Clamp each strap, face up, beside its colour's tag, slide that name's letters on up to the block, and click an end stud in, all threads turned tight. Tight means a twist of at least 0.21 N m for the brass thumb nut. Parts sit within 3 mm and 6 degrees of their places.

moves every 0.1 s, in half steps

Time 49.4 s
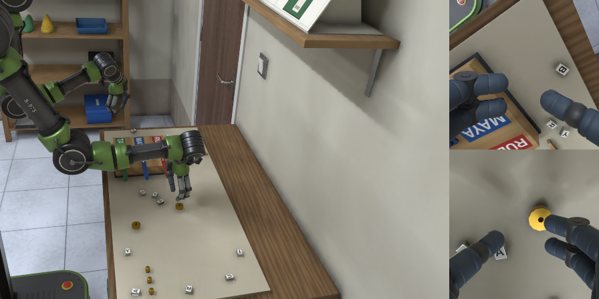C531 R477726546500600500558500419036t500473646i512526647m488526646e404668507 L406709657503600499538499592026t500522629i512479631m488479631e328677596

R498498497505478488500
R497498495508454473500
R496500493508426452500
R495500491507410439500
R495500491496396436500
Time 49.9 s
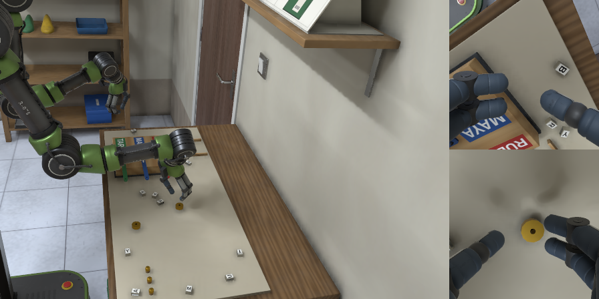C531 R477726546525596510585483450036t500473646i512526647m488526646e397671505 L406709657503600499538499592026t500522629i512479631m488479631e328677596

R497498490483388441500
R501498493468382451500
R502500495456382463500
R503500494449382471500
R503500494445382476500
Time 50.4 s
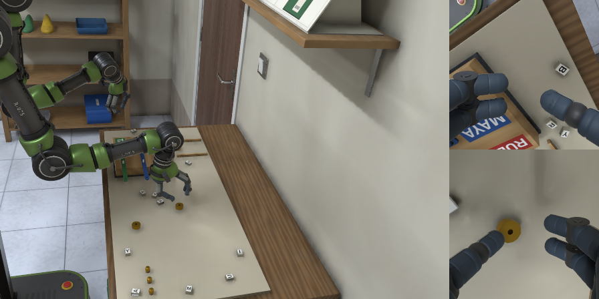C531 R478726544543589518581454536036t500473646i512526647m488526646e390674505 L406709657503600499538499592026t500522629i512479631m488479631e328677596

R503498494443382484500
R503496494442384494500
R506496494444390519500
R509496495446402544500
R508496498456422552500
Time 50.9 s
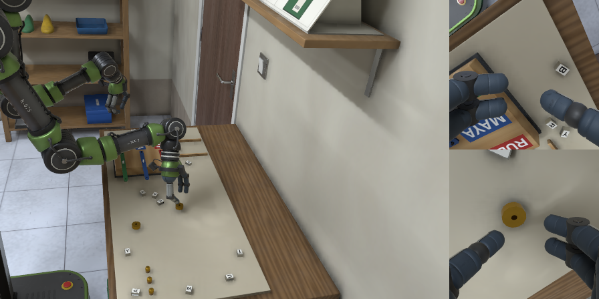C531 R479726543521597510526485595036t500473646i512526647m488526646e395671511 L406709657503600500538499592026t500522629i512479631m488479631e328677596

R505496497467444548500
R501496497481466531500
hold
hold
L496498497
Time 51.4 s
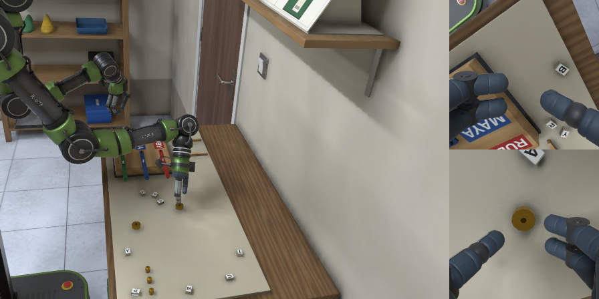C531 R480725543502600501508499600036t500473646i512526647m488526646e404666517 L406709657503600499538499592026t500522629i512479631m488479631e328677596

hold
hold
R500500500
hold
R500500500
hold
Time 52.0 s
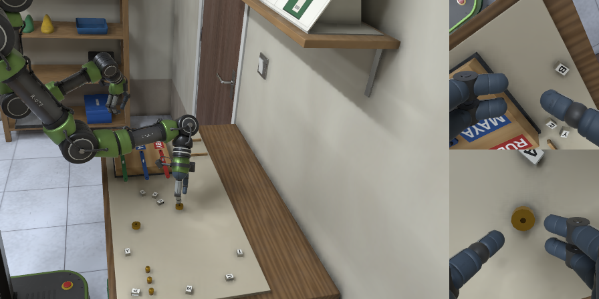C531 R480726543502600501508499600036t500473646i512526647m488526646e405666517 L406709658503600499538499592026t500522629i512479631m488479631e328677596

hold
hold
R496514497
R496530497499500503500
R495542496
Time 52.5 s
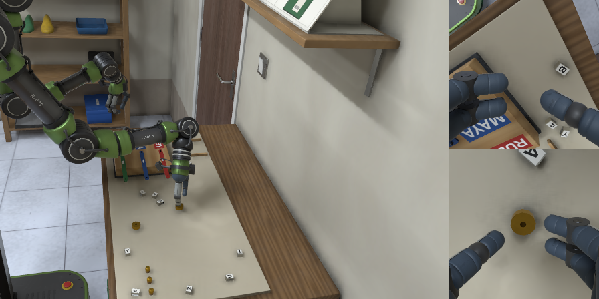C531 R479729543501600501508499600036t500473646i512526647m488526646e405666517 L406709657503600499538499592026t500522629i512479631m488479631e328677596

R497544495497500504500
R498538497499500503500
R499530498
R499518498
hold
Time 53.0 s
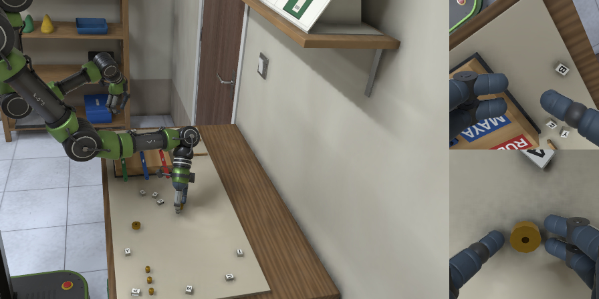C531 R479736542500600500508500600036t500473646i512526647m488526646e407665518 L406709658503600499538499592026t500522629i512479631m488479631e328677596

hold
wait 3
R497496499
R496496497
hold
hold
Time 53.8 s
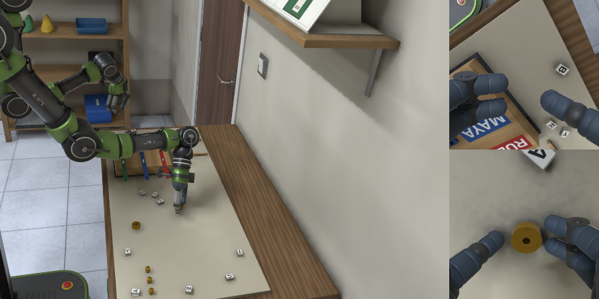C531 R479736542500600500508500600036t500473646i512526647m488526646e406665518 L406709657503600499538499592026t500522629i512479631m488479631e328677596

hold
Rt500505500i500496500m500497500
Rt500512500i500488500m500489500
Rt500511500m500489500
Rt500506500i500495500m500494500
Rt500502499m500500499
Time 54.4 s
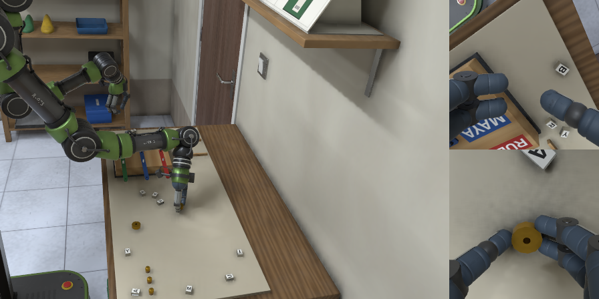C531 R479736542500600500508500600021t500481646i512518647m488519647e406665518 L406709657503600499538499592026t500522629i512479631m488479631e328677596

Rt500507497i500496498m500496498
Rt500512495i500492497m500492497
Rt500514494i500489496m500489497
R499496498
R499486498t500512496
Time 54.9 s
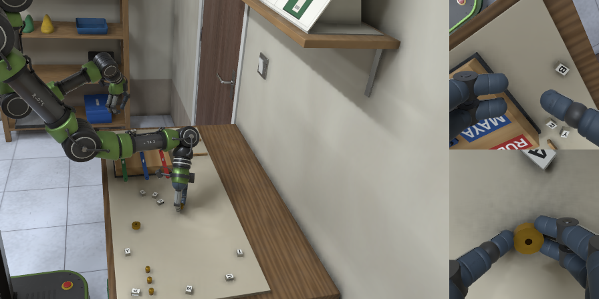C531 R479736542500600500508500600018t500484645i512518647m488520647e406665518 L406709657503600499538499592026t500522629i512479631m488479631e328677596

R497476499t500507498i500493498m500491498
R497472499
R497472499
Rm500492497
R499488498t500509497m500491497
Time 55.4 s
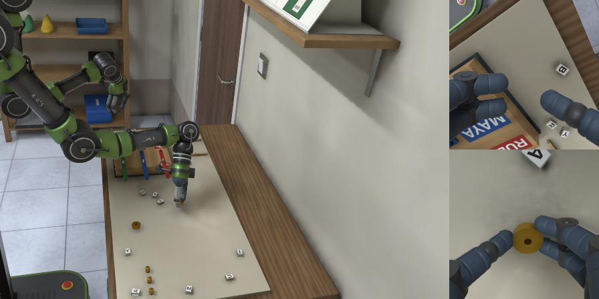C531 R479731542500600500508500600019t500483645i512518647m488519647e406665517 L406709657503600499538499592026t500522629i512479631m488479631e328677596

Rt500510496i500492497
Rt500511496i500491497m500489497
Rt500512495m500489496
Ri500490497
R499494498 L499494498
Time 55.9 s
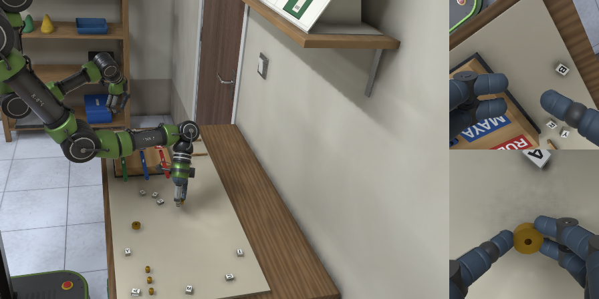C531 R479731542500600500508500600018t500483645i512517646m488519647e406665517 L406709657503600499538499592026t500522629i512479631m488479631e328677596

R499482498e503482501 L499482498e503484501
R499466498e503464501 L499464498e503466501
R497446499e503450501 L497446499e503450501
R497434499e501446502 L497436499e504446503
R497436499t500509497i500492497m500490496e501446502 L497436499e504446503
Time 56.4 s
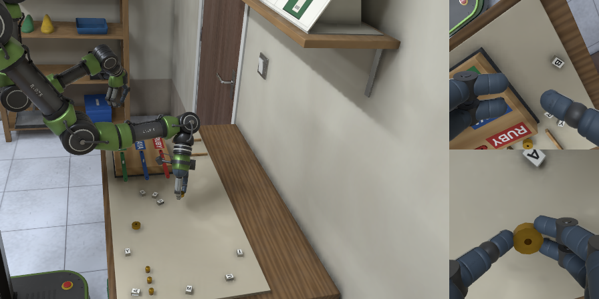C531 R479721542500600500508500600018t500483645i512517647m488519647e406659517 L406700658503600500538499592026t500522629i512479631m488479631e328671596

R499440498t500507498i500494498m500492497e503446501 L497440499e504448503
R499448498e503446501 L499446498e503448501
R499450498e503446501 L499450498e501448502
R497462499e504446503 L499462498e497448499
R497476499
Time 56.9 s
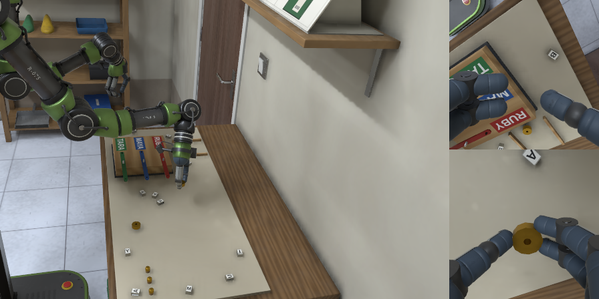C531 R479711542500600500508500600019t500483645i512517647m488519646e406648517 L406690658503600500538499592026t500522629i512479631m488479631e328660596

L496492497
hold
hold
hold
B499499500
B495491500
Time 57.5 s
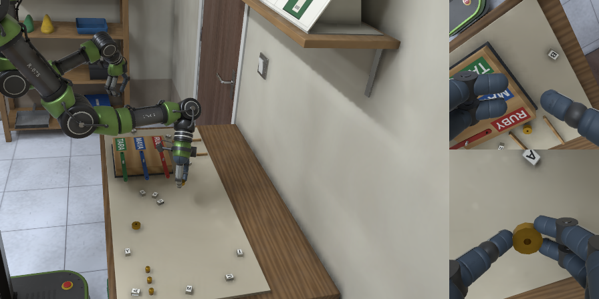C531 R479711542500600500508500600019t500483645i512517647m488519646e406645517 L406690657503600499538499592026t500522629i512479631m488479631e328657596

B488480499
B484472499
B485475498
B492486499
hold
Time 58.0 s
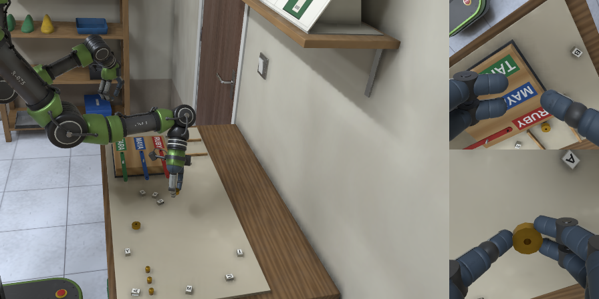C531 R475710527500600501509499600019t500483645i512517647m488519646e402646505 L403688643503600500539498592026t500522629i512479631m488479631e325657584

hold
hold
hold
hold
hold
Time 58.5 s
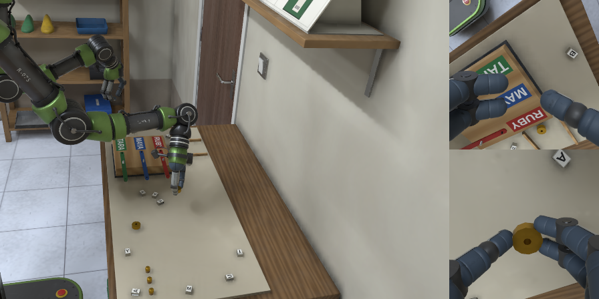C531 R477711532500600499508501600019t500483645i512517647m488519646e403645506 L404690648503600499538500592026t500522629i512479631m488479631e325657585

hold
hold
hold
hold
hold
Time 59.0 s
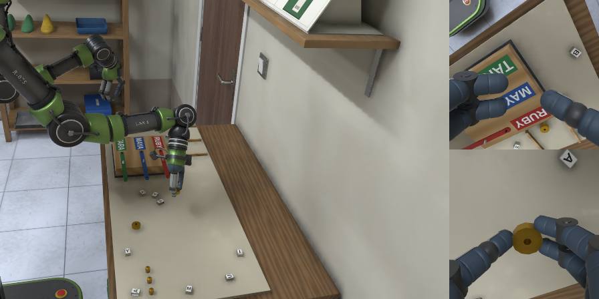C531 R476711530500600500508500600019t500483645i512517647m488519646e403645506 L404689645503600500539499592026t500522629i512479631m488479631e325657584

R497498499
R490498503500492500500
R478500514500476500500
R461502538500452500500
R439506564500424500500
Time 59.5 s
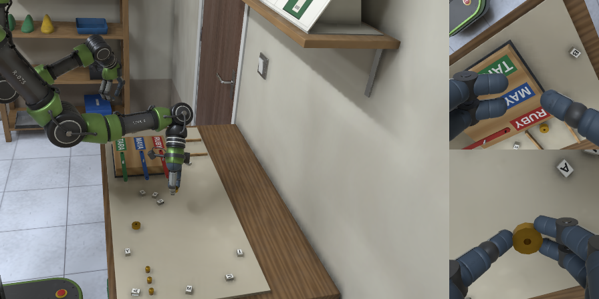C531 R474711533500600500497500600019t500483645i512517647m488519646e399647506 L403689645503600500539499592026t500522629i512479631m488479631e325657584

R419508589502398499500
R404512604502380499500
R398512609502370499500t500509497i500493497m500491497
R395512611500368500500t500510497i500492497m500490497
R394512609500366500500t500511496i500491497m500489496
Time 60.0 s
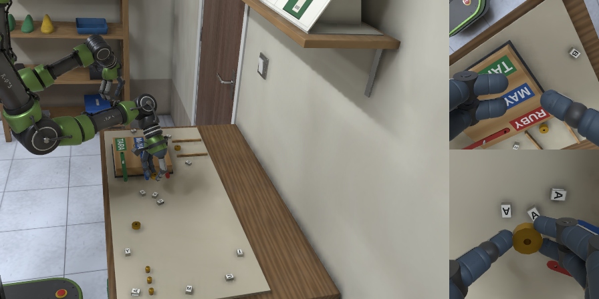C531 R455713554500600500423500564019t500483645i512517646m488519646e381653503 L403689646503600499539499592026t500522629i512479631m488479631e325657584

R395512611502366499500t500512496
R397512610502364499500
R396512613503366501500
R398510609503370501500
R406510603503378501500
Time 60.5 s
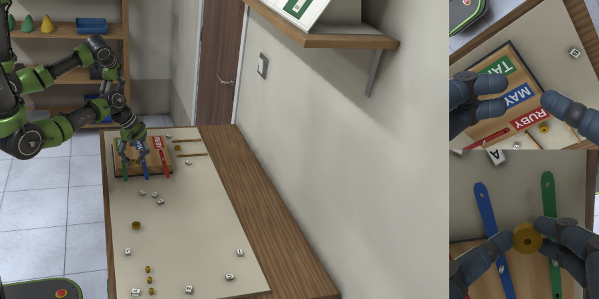C531 R433716578500600499404500471018t500483645i512517646m488519646e372656500 L403689646503600499539499592026t500522629i512479631m488479631e325657584

R421508588503396501500
R440506565503422501500
R462502542503450501500
R479500521
Rt500508497i500494498m500492497
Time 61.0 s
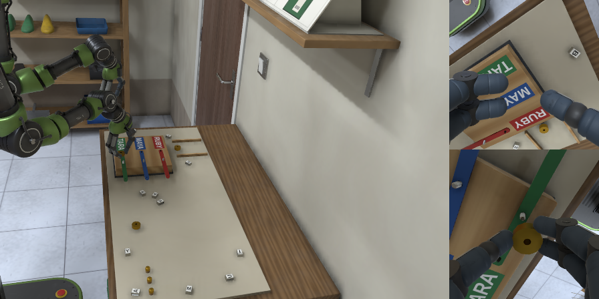C531 R421718592501600499434500425018t500483645i512517646m488519646e371656501 L403690646503600499539499592026t500522629i512479631m488479631e325657584

R497500499503498501500
R499500498
hold
R501498497501500502500
R508504493501496502500
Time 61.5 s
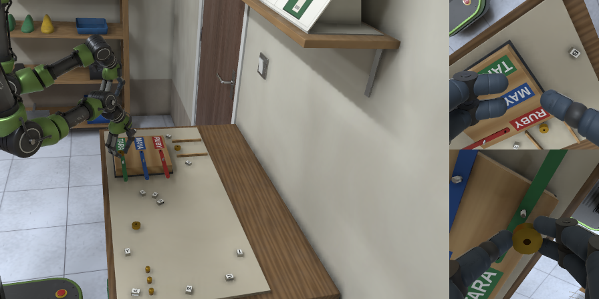C531 R421718592500600500435500424019t500482645i512517646m488519646e371656501 L403689646503600499539499592026t500522629i512479631m488479631e325657584

R517510489500492500500
R516514487
R512514489500496500500
R505516493
R501516497
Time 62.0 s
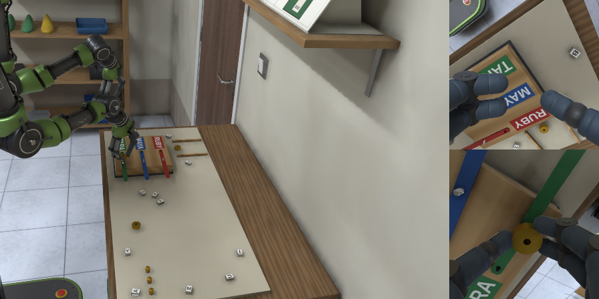C531 R424721590500600500437500422019t500482645i512517646m488519646e371656501 L403689646503600499539499592026t500522629i512479631m488479631e325657584

R499514498
R499512498
hold
R499504498
hold
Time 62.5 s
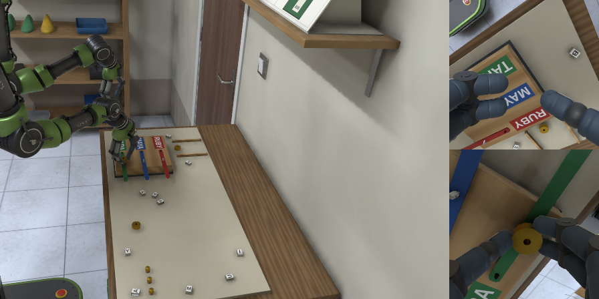C531 R424723590500600500437500422019t500482645i512517646m488519646e372656501 L403689646503600499539499592026t500522629i512479631m488479631e325657584

hold
Rt500509497
hold
R498498497500516500500m500491497
R498498497500552500500t500511496i500492497m500490497
R497498495500590500500t500512495m500489496
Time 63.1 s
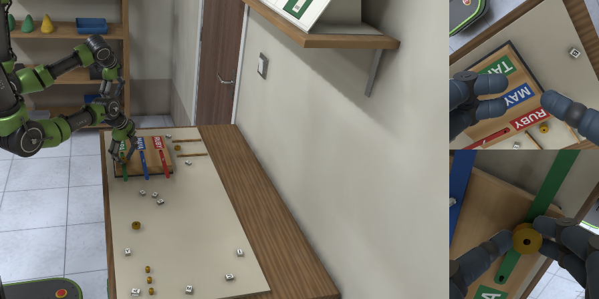C531 R424724590499600500426499433018t500482645i512516646m488519646e372655502 L403689646503600499539499592026t500522629i512479631m488479631e325657584

R497498495500616500500i500492497
R497498495499628498500
R498498497499634498500t500512496m500490497
R496498497499636498500
R496498497499636498500
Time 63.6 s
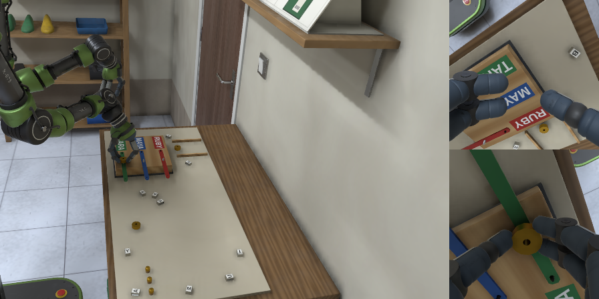C531 R423724590499600501402499521018t500482645i512516646m488519646e374652513 L403689646503600499539499592026t500522629i512479631m488479631e325657584

R496498497499636498500
R496498500500636500500
R496498500498636501500
R496498500498636501500
R497498502498636501500
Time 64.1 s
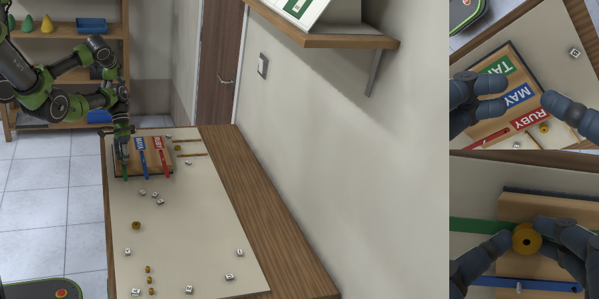C531 R423724590501600500464500593018t500482645i512516646m488519646e381643529 L403689646503600499539499592026t500522629i512479631m488479631e325657584

R497498502501636502500
R498498501501636502500
R499498503501636502500
R499498503501638502500
R501498502502638503500
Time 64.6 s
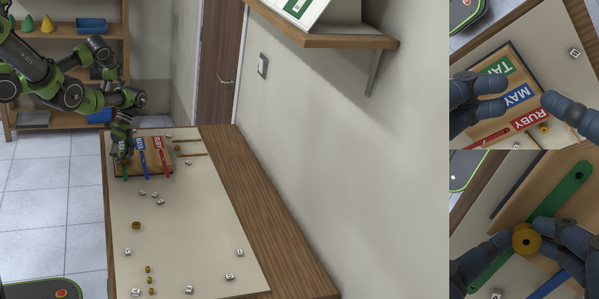C531 R422724590502600500558499581018t500482645i512516646m488518646e391636535 L403689646503600499539499592026t500522629i512479631m488479631e325657584

R501498502502638503500
R502498503504636503500
R502498503503636501500
R503498501503638501500
R503498501503638501500
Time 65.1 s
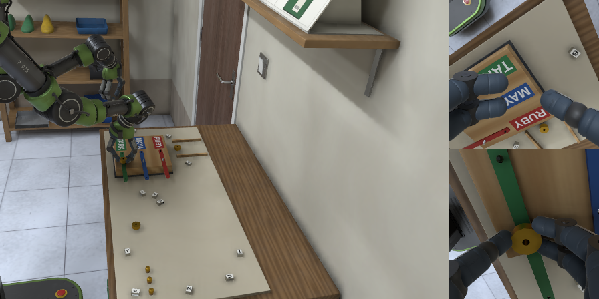C531 R422724591501600499600499506018t500482645i512516646m488518646e392642525 L403689646503600499539499592026t500522629i512479631m488479631e325657584

R504498500504638500500
R504498500504638500500
R503498498504638500500
R503498498504638500500i500494498
R503500496504636500500
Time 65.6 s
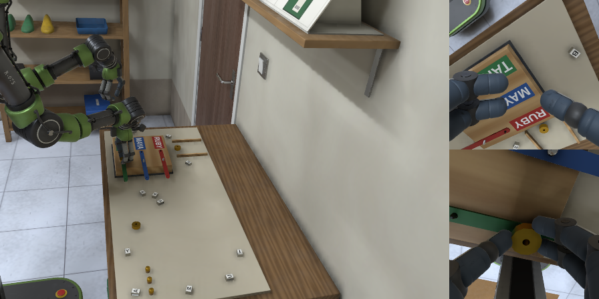C531 R423724591500600498550499413018t500482645i512516646m488518646e382652510 L403689646503600499539499592026t500522629i512479631m488479631e325657584

R503500496503636498500
R503498496503630498500
R503498496503622498500
R501498497505588497500
R501498497505550497500
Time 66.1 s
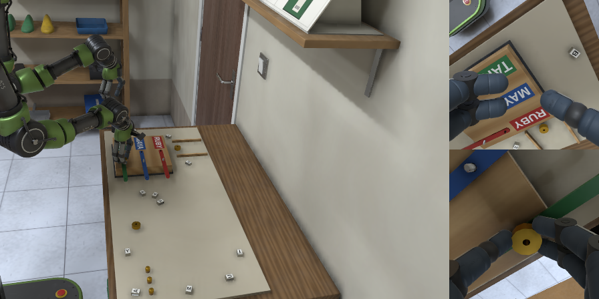C531 R424724590499600500469499405018t500482645i512516646m488518646e374655502 L403690646503600499539499592026t500522629i512479631m488479631e325657584

hold
hold
hold
hold
R500500500499496498500t500508497i500496499m500493498
R500500500499488498500t500501500i500499500m500499500
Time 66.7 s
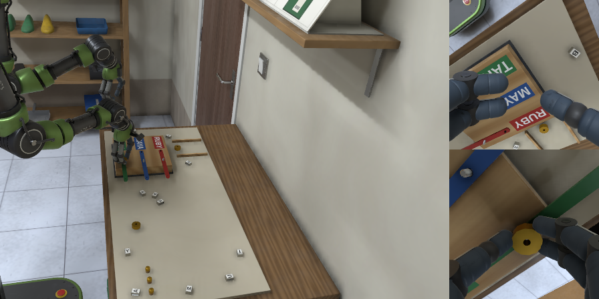C531 R424724591500600500466500406018t500483645i512517646m488519646e373655501 L403689646503600499539499592026t500522629i512479631m488479631e325657584

R499500498500454500500t500499500i500501500m500501500
R499500498500418500500t500497500i500502500m500502500
R498500501500388500500t500496500i500503500m500503500
R497498502500372500500t500495500i500505500m500505500
R497498502501364502500t500496500m500503500
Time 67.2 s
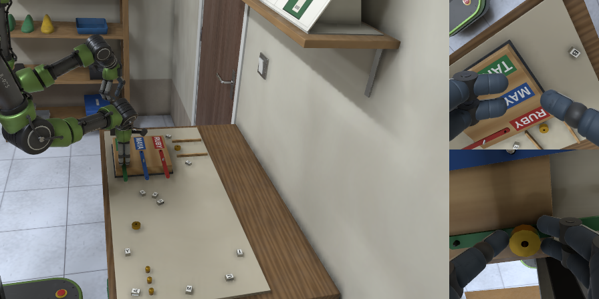C531 R423724591501600499531499405029t500477646i512521646m488523646e377654504 L403690646503600499539499592026t500522629i512479631m488479631e325657584

R497496502503360501500i500504500m500501500
R497496502503360501500
R496496500501360502500
R496496500498360501500
R495498498498360501500
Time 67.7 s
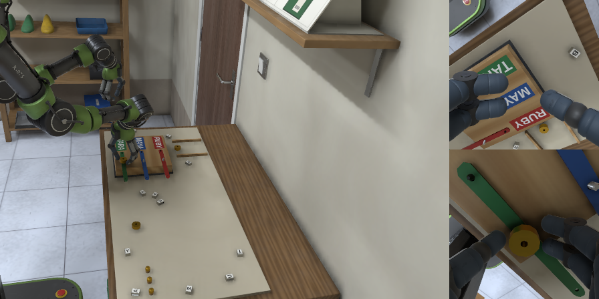C531 R423724591501600500597499478032t500475646i512524646m488524646e389647518 L403689646503600499539499592026t500522629i512479631m488479631e325657584

R494498497498360501500
R495498496498360501500
R495496496498360501500
R496496493498360501500
R496496493498360501500
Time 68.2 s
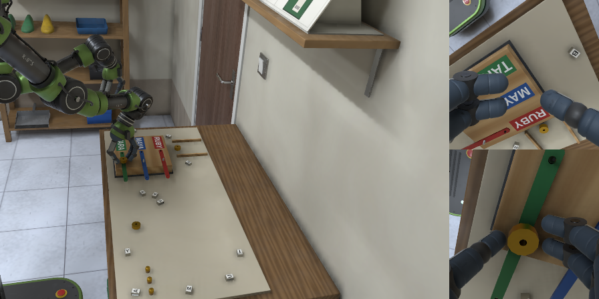C531 R423724590501600500569499572032t500475646i512524646m488524646e393637533 L403690646503600499539499592026t500522629i512479631m488479631e325657584

R496498493498360501500
R497498495500360500500
R499498494500360500500
R499498494499360498500
R501498493499360498500
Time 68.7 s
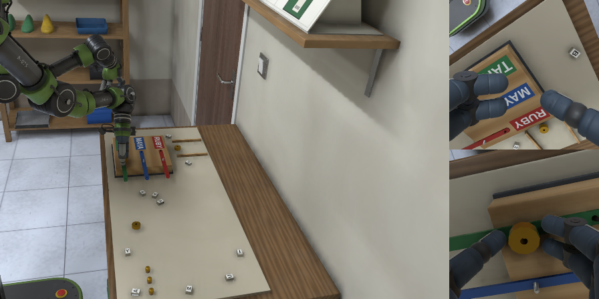C531 R423724590500600501474499597032t500475646i512524646m488524646e385640533 L403689646503600499539499592026t500522629i512479631m488479631e325657584

R502498495499360498500
R502498495499360498500
R503498496499360498500
R503498496499360498500
R503498496501360497500
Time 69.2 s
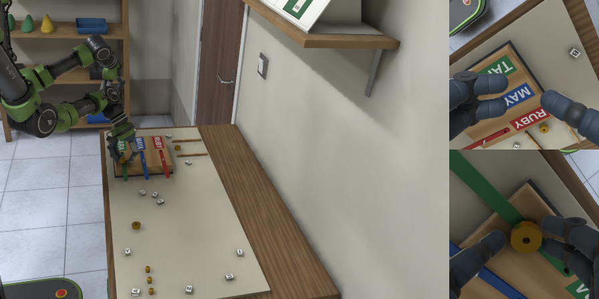C531 R423724590499600500404499527032t500475646i512524646m488524646e376650518 L403689646503600499539499592026t500522629i512479631m488479631e325657584

R501498497501362497500
R501498497501394497500
R501498497501438497500
R501498497502476499500
R499500498
